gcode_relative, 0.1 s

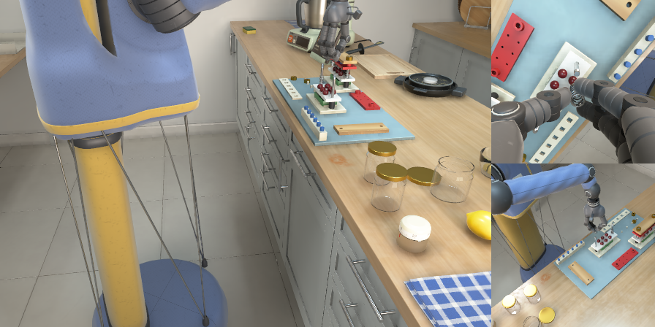R 694 -75 1142, 1 1 -100, -97 -25 -2, 3, tips 0 -13 177, 15 10 177, -15 15 179. Base. Camera -207 -1273 1518, 37 79 -48, 91 -42 0

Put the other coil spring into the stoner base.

G91 G1 X0.6 Y-2.3 Z-3.5 A-0.1 B0.2 C0.0 S0.0
M100 (thumb) 0.0 1.0 -1.0
